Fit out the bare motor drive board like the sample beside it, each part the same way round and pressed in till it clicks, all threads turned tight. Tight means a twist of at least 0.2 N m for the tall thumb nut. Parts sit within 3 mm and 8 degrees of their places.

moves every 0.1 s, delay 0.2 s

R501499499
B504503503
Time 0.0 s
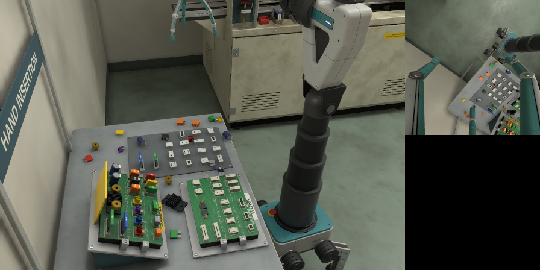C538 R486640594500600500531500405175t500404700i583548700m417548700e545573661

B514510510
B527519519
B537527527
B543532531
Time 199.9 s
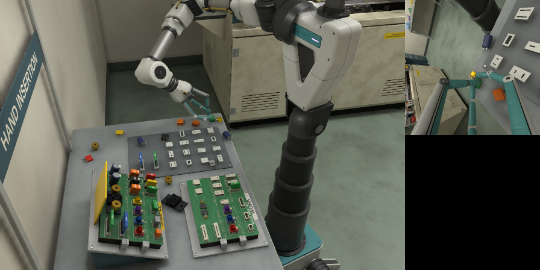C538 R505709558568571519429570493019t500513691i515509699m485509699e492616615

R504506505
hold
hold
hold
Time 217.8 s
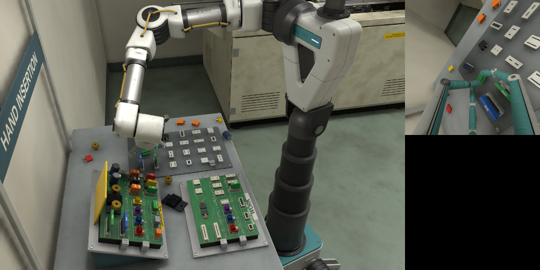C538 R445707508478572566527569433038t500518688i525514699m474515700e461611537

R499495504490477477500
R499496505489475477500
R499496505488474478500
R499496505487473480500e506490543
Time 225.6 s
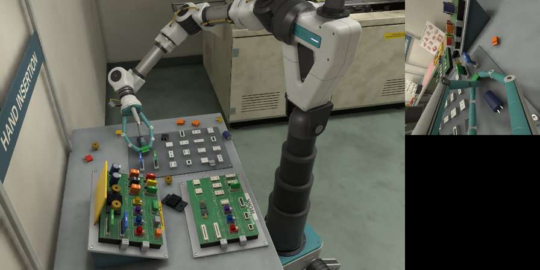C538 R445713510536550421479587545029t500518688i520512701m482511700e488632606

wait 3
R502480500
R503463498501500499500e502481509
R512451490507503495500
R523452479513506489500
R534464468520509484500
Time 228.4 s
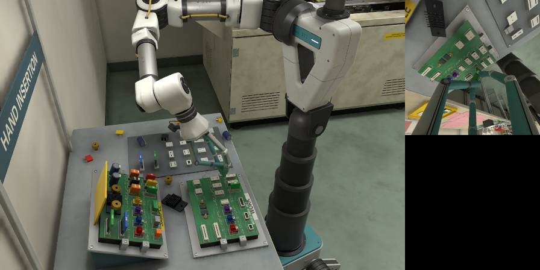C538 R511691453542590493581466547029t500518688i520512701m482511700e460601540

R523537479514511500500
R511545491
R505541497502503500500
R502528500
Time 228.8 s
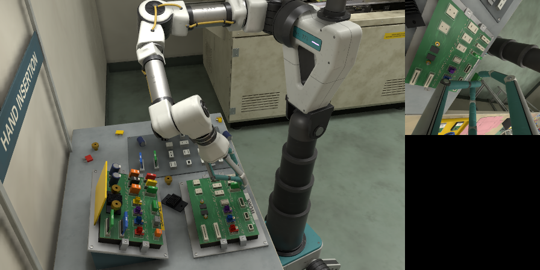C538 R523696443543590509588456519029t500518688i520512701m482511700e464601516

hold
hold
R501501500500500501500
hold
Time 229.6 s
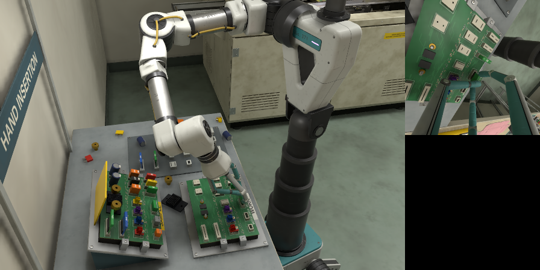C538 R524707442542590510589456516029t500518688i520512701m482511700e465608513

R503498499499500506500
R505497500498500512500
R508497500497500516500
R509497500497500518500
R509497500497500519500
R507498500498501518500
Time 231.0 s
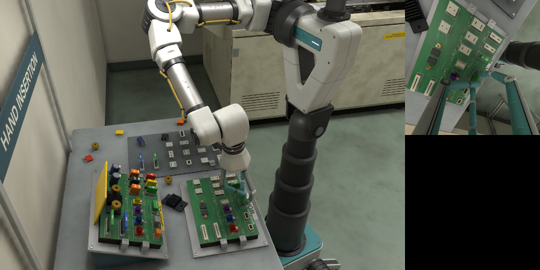C538 R525708442513599504598486518029t500518688i520512701m482511700e471592502

hold
hold
R499502500501500494500
R497503499502500488500
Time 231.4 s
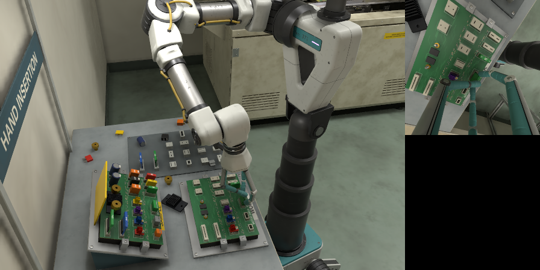C538 R526708442513599504598486518029t500518688i520512701m482511700e471592502

R493504499503500483500
R492504499504500481500
R492505498504500479500
R492506498504500479500
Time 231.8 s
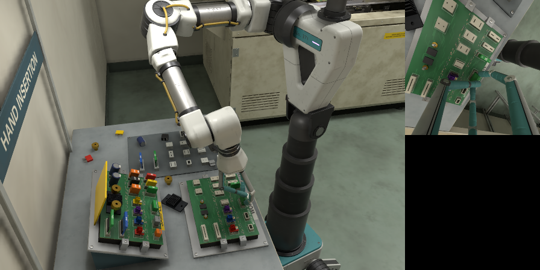C538 R525708442522597506596477517029t500518688i520512701m482511700e468597506

R495505499502500486500
R498503499501500494500
R501501500500500500500i488497497m512497497
Ri488496497
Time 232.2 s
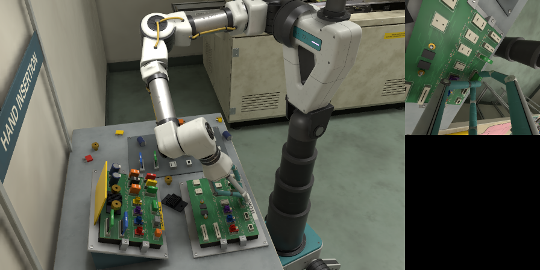C538 R524709442543590510588456516030t500518688i520513701m482513700e466609512

Rm510498498
hold
hold
R502499500
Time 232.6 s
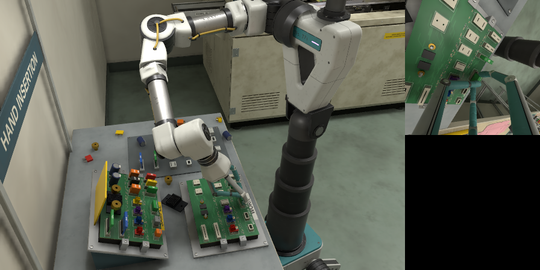C538 R524709442543590510588456516030t500518688i520513701m482512700e466610512

R502497500
hold
R502497500
R502498500
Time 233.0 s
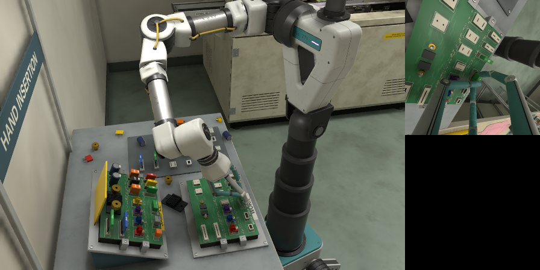C538 R524709442543590510588456516030t500518688i520513701m481512700e466609512

R502499499
R502501499
R501502499
R501502500
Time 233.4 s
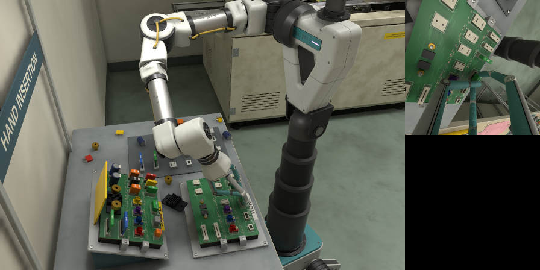C538 R524708442543590510588456516030t500518688i520512701m481512700e466609512

R501502500
hold
hold
R502499500
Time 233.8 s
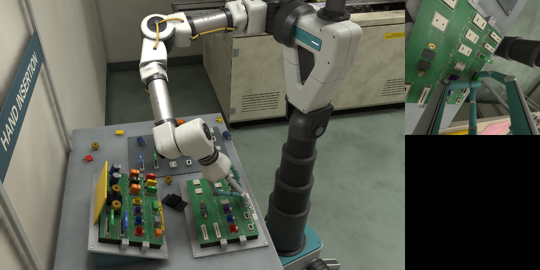C538 R524709442543590510588456516030t500518688i519512701m481512701e466609512

R501497500
hold
R500498500
hold
R500500499
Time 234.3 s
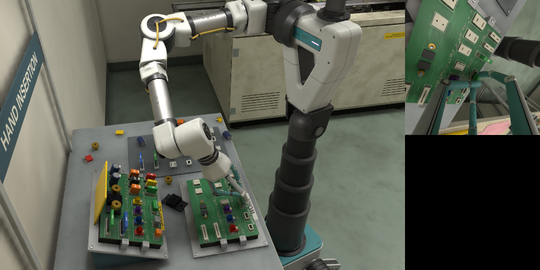C538 R524708442543590510588456516029t500518688i519512701m481512701e466609512

R501501499
hold
R502502500
hold
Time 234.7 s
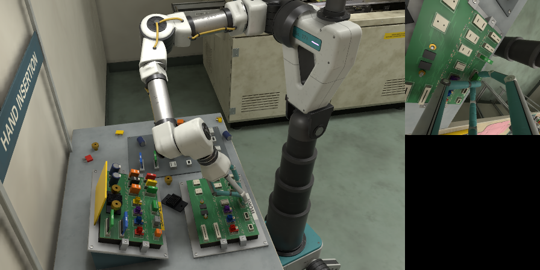C538 R523709442543590510588456516029t500518688i519512701m481512701e466609512

hold
hold
R501499499
R501497499
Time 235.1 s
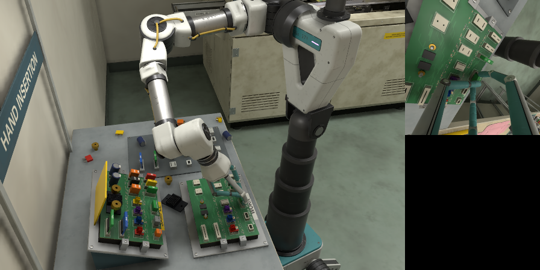C538 R523709442543590510588456516029t500518688i520512701m481513700e466609512

R501497500
R502497501
R502498501
R502500501
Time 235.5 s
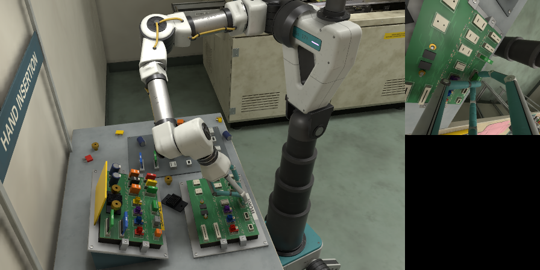C538 R523708442543590510588456516029t500518688i520511701m481512701e466609512

R502501500
R502502500
hold
R501501499
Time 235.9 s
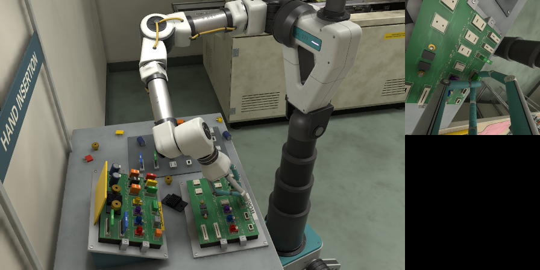C538 R524708442543590510588456516029t500518688i520511701m481512701e466609513

R501501499
hold
hold
hold
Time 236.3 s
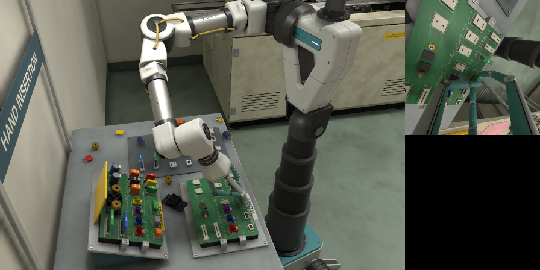C538 R524709442543590510588456516029t500518688i520511701m481513701e466610512

R502498500
R502496499
hold
R502497497
hold
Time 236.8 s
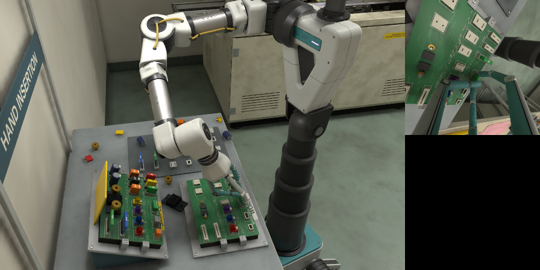C538 R524709442543590510588456516029t500518688i520511701m481513701e466609512

R501500498
R501501499
R501502500
hold
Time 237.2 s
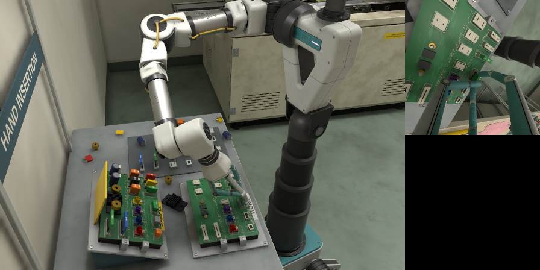C538 R524708441543590510588456516029t500518688i520511701m481513701e466609512

R501501500
hold
hold
R502499499
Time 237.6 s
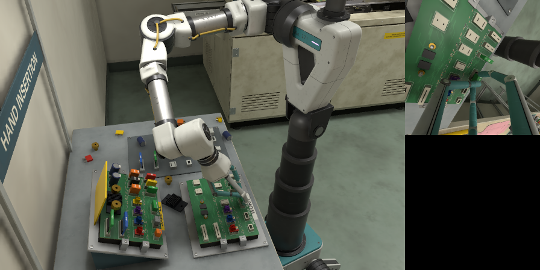C538 R524709442543590510588456516029t500518688i520511701m481513701e466610512

R502497500
hold
R502497501
R502499501
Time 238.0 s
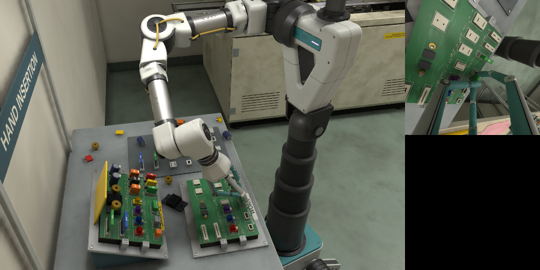C538 R524709442543590510588456516029t500518688i520511701m481513701e466610512

hold
R502501500
R502502500
hold
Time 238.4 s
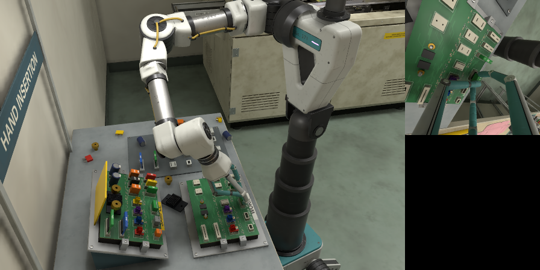C538 R524708442543590510588456516029t500518688i520511701m481513701e466609512

R501502500
hold
hold
R501499500
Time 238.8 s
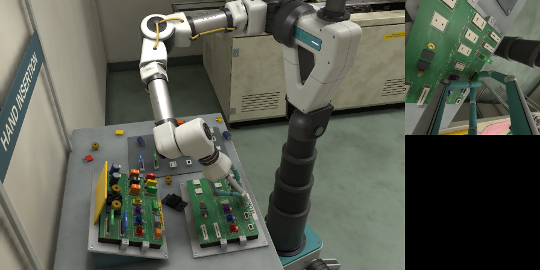C538 R524709442543590510588456516029t500518688i519512700m481513701e466609512

R501497500
R501495500
R501494499
hold
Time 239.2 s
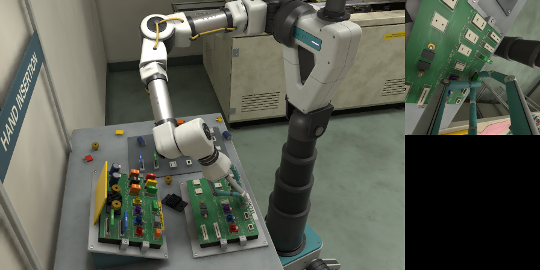C538 R524709442543590510588456516029t500518688i519511700m481513701e466609512

hold
hold
hold
hold
